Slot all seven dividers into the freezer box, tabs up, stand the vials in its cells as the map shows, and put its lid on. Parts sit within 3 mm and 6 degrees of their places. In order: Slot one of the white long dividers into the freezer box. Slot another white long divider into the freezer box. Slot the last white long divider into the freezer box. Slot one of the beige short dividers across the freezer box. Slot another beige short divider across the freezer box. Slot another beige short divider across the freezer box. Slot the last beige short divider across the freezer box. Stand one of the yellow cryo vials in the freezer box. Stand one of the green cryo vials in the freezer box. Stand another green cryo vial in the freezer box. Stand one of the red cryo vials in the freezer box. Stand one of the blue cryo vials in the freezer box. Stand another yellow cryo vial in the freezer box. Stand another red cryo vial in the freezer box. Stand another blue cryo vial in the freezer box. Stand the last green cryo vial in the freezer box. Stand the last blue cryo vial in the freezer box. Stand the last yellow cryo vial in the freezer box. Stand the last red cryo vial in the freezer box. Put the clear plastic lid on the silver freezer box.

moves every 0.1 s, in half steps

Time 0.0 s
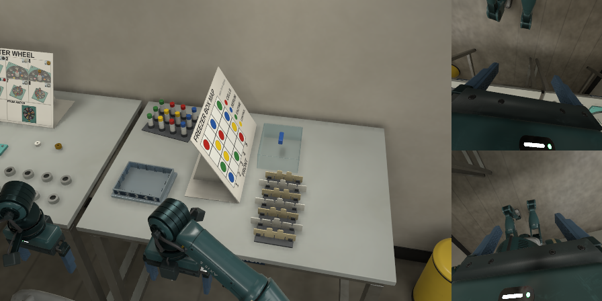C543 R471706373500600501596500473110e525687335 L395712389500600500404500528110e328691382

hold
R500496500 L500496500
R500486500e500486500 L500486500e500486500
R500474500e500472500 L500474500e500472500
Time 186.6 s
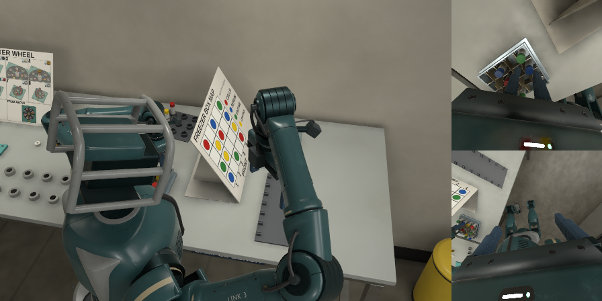C543 R518669408500600500548500412110e530650343 L439753514500600500548500412029e364708512

L495494592499526502500e508504506
L492506606500530500500
L493508614501532498500
L492508615500534500500
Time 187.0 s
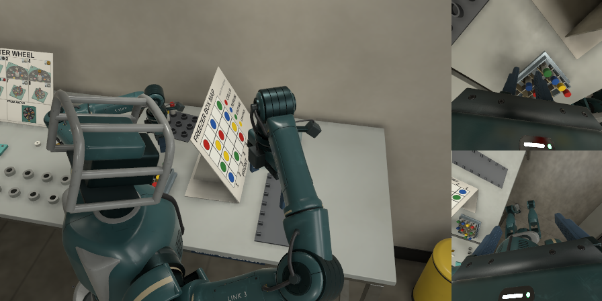C543 R518669408500600500548500412110e530650343 L438753535500600500529500404032e366708513

L492508615500534500500
L492508615503532499500
L492508615503532499505
L494506616503534499500
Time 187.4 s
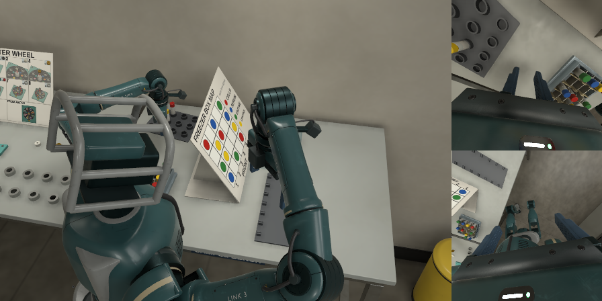C543 R518669408501600500548500412110e530650343 L436755560500600500505500400034e373703519

L494506616503534499500
L494506616503534499500
L493508614503532499500
L494506603503528499500
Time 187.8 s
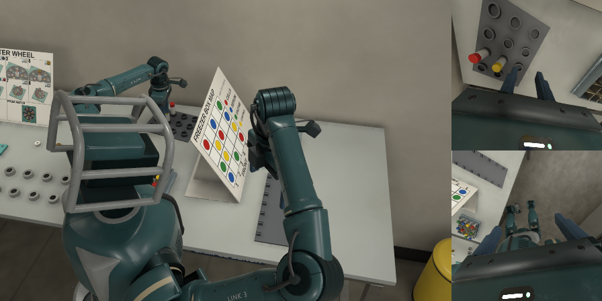C543 R518669408501600500548500412110e530650343 L435756584500600500481500402037e386697526

L495506588502524501500
L497504562502518501503
L499502538503512499500
L500502518503506499496
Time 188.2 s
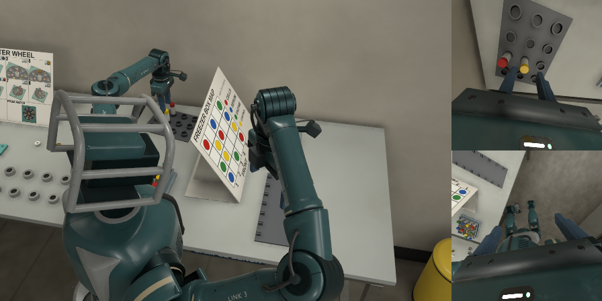C543 R518669408500600500548500412110e530650343 L434757597500600500468500405040e400695530

hold
hold
L500500500
hold
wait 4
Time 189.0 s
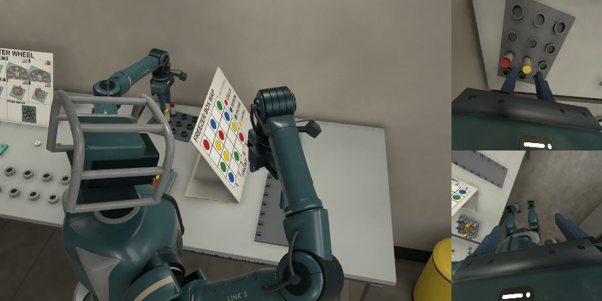C543 R518669408500600500548500412110e530650343 L434757598500600501467501406036e401695530

Le499508502
hold
Le497510501
hold
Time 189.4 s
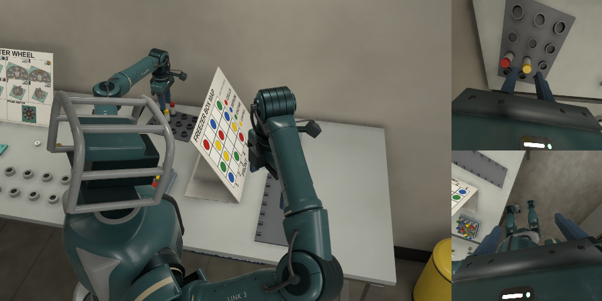C543 R518669408500600500548500412110e529650343 L434757598500600501467501406036e401697530

hold
L500500500
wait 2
L498512499499498502500
L498524499498498504500
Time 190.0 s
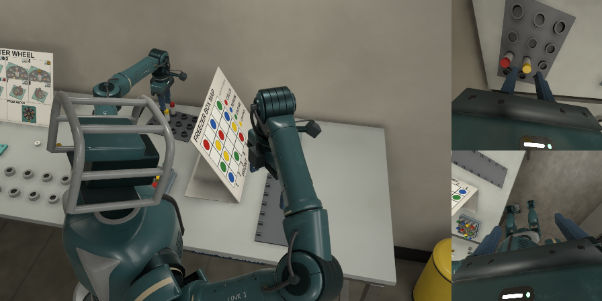C543 R518669408500600500548500412110e529650343 L434758598500600501467501405036e401697530

L499530502
L499530502501500503500
L498524499
L500516500500500500500
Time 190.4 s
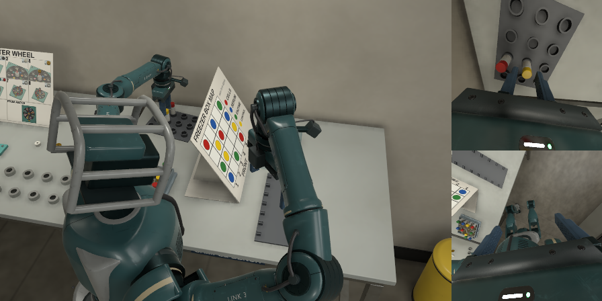C543 R518669408500600500548500412110e529650343 L433764598498600501468500405036e402699530

L500508500
hold
hold
L500500500500500500477
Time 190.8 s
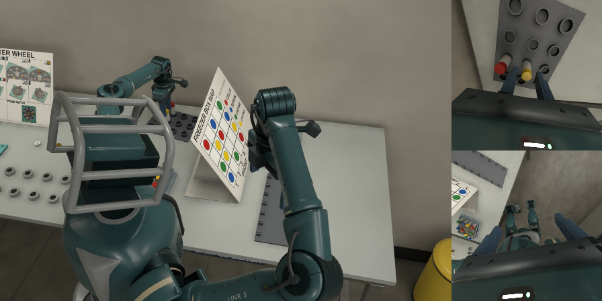C543 R518669408500600500548500412110e529650343 L433765598498600500468500405036e403699530

hold
hold
hold
hold
hold
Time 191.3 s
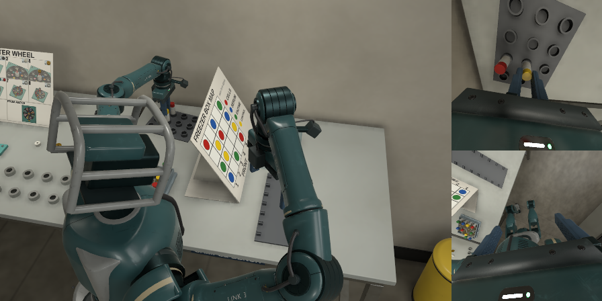C543 R518669408500600500548500412110e529650343 L433765598498600500468500405019e403699530

L500496500
L500480500
L499462497
L495448484500504500500
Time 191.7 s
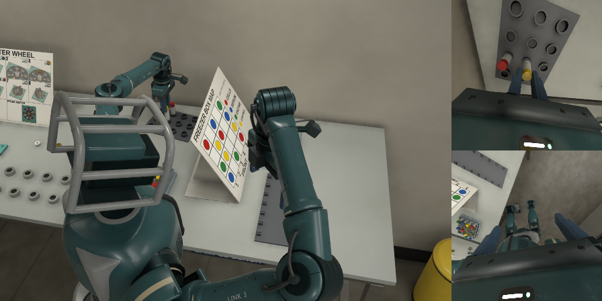C543 R518669408500600500548500412110e529650343 L434760598498600501468500405019e402698530

L491444466500508500500
L487460439500514500500
L482480417498520499500
L476492402498524499500
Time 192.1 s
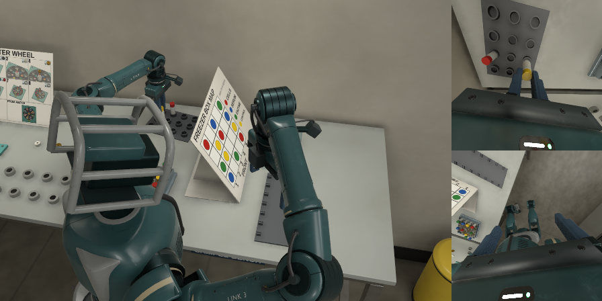C543 R518669408500600500548500412110e529650343 L430752584499600502457501410019e386698526

L476494395498526499500
L476494391497528501500
L476494391496528500500
L477496391496526500500
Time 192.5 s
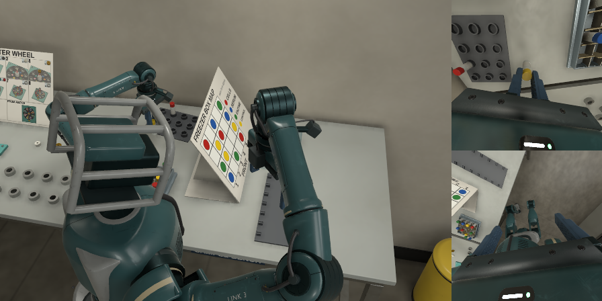C543 R518669408500600500548500412110e529650343 L425750561499600502440501420019e368702515

L477496391496526500500
L477496391498526499500e444522444
L476496391498528499500
L476496391497528501500
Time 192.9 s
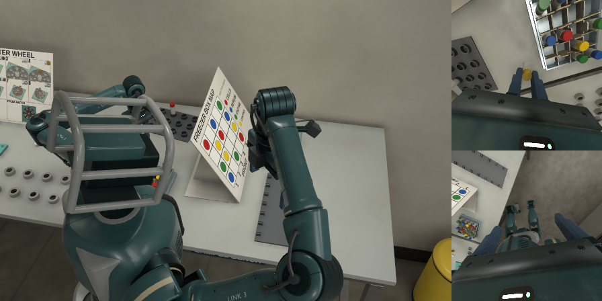C543 R518669408500600500548500412110e529650343 L420749538500600502425501433019e356706504

L477494393496526500500e453494439
L479494406496524500500e461484446
L482496421497520501500e465476450
L488498444497514501500e475482465
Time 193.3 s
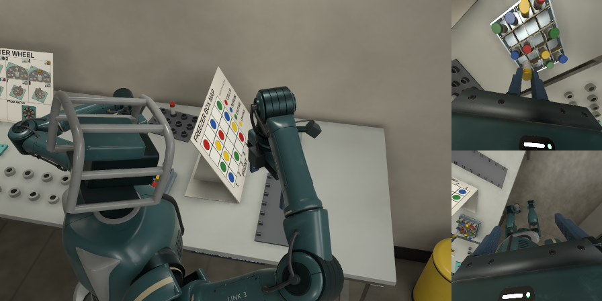C543 R518668408500600500548500412110e530650343 L416748520500600501416500446019e348704492

L493498465498508499500
L498500483498504499500
hold
hold
hold
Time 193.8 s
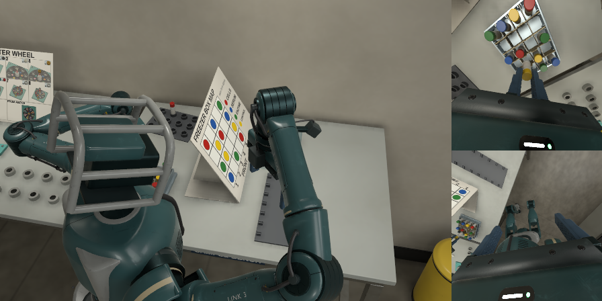C543 R518669408500600500548500412110e529650343 L416748516500600500414500448019e346703489

hold
L496520503
L496544503501502503500
L496560503
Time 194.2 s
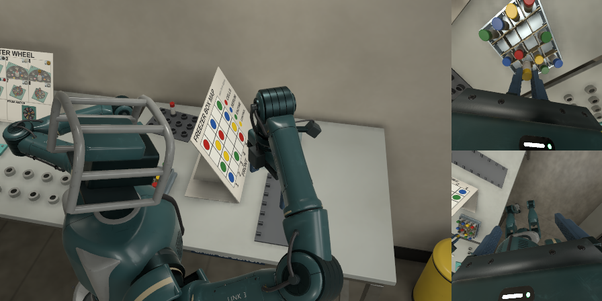C543 R518669408500600500548500412110e529650343 L415754517499600500414499449019e346702488

L499562502e502498501
L500548500e502502501
L500528500e502502501
L500512500e502500501
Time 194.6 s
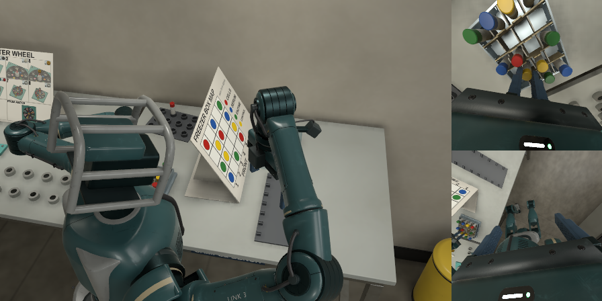C543 R518669408500600500548500412110e529650343 L415763517499600500414499449019e346702489

L500504500500500500515e500502500
L500502500500500500508
hold
hold
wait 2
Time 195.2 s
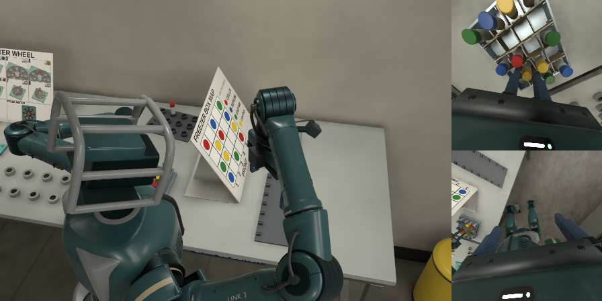C543 R518669408500600500548500412110e529650343 L415763517499600501414499449027e346702489

L500480500
L501460503
L505448512
L508452529500502500505
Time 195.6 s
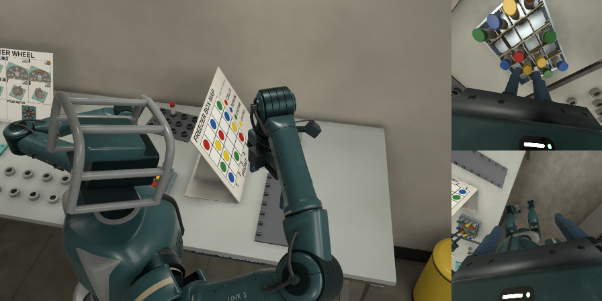C543 R518669408500600500548500412110e529650343 L415756518499600501414499449027e346702489

L515470557502504501500e524502541
L520492583504506502500e533502553
L524504601505508503500e542498562
L525506608507510504500e548490563
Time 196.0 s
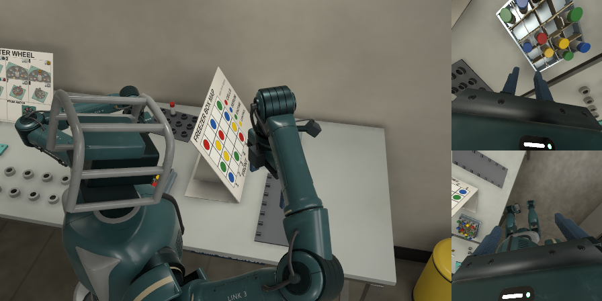C543 R518668408501600500548500412110e530650343 L419752534498600503412500453032e353701499

L526508610507510504500e548498559
L527506609505508503500
L526508610506508501500
L526508610508510502504
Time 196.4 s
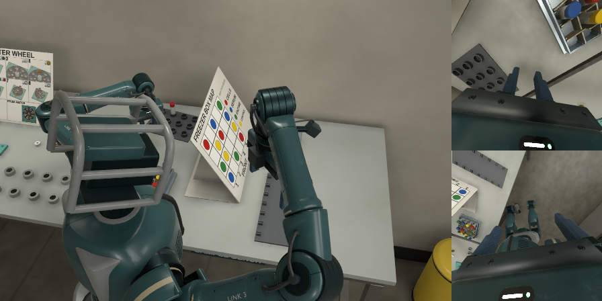C543 R518669408501600500548500412110e530650343 L425754557496600506409499458032e364700512

L526506610508510502500
L527506609508508502500
L526506610508508502500
L526508610508510502500
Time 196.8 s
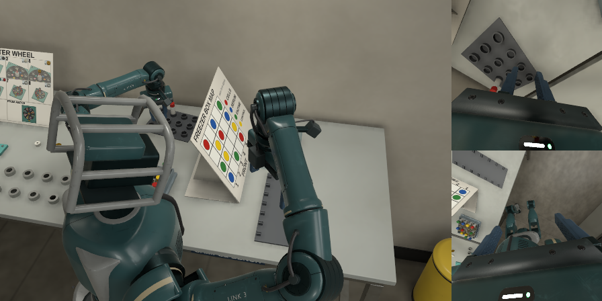C543 R518669408501600500548500412110e530650343 L431755580495599511407500464036e378699522

L526508610508510502500
L525506608508510502500
L523504595508508502500
L519504580508506502500
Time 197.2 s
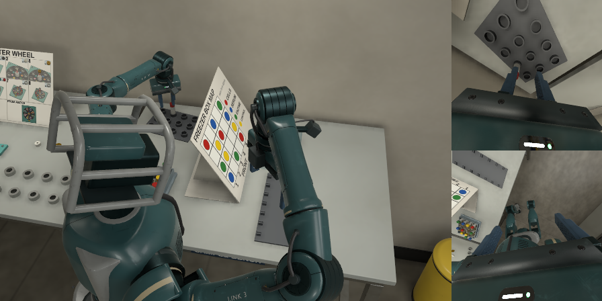C543 R518669408501600500548500412110e530650343 L436757602495599515404500470036e398699530

L513502557
L508502536504504502500
L502502517
hold
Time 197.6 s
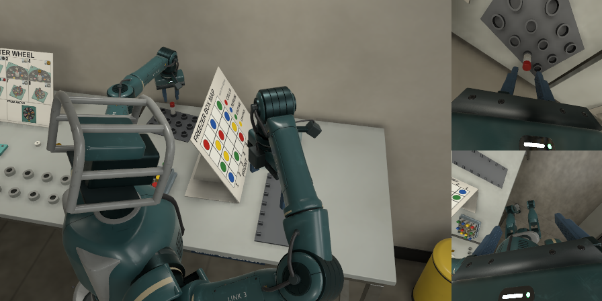C543 R518669408500600500548500412110e530650343 L438757610495598517404500473036e412699531

hold
hold
hold
L499512502
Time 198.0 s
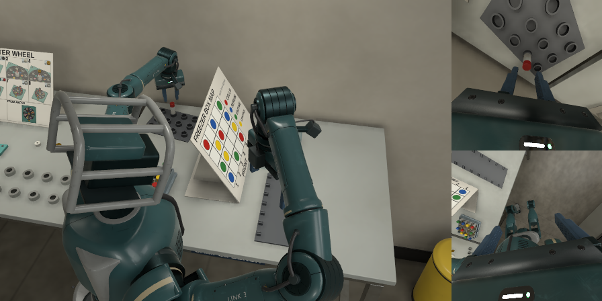C543 R518669408500600500548500412110e530650343 L438757610495598518404500473036e411699531

L499524502501500498500
L499532502
L497532501
L500524500
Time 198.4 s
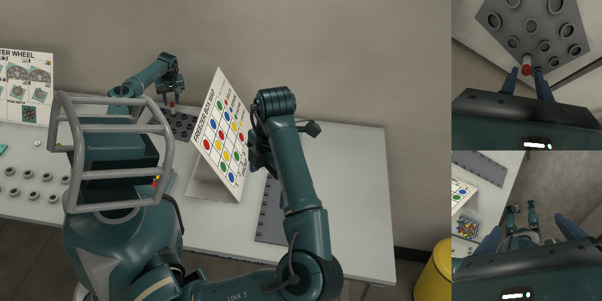C543 R518669408500600500548500412110e530650343 L438763610495598518404500473036e412702531

L500516500
hold
hold
L500500500
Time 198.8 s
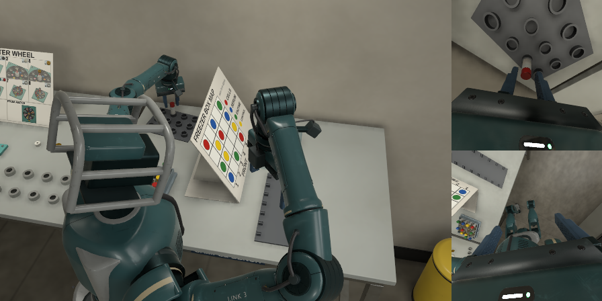C543 R518669408500600500548500412110e530650343 L438765610495598518404500473036e412703531

L500500500500500500477
hold
hold
hold
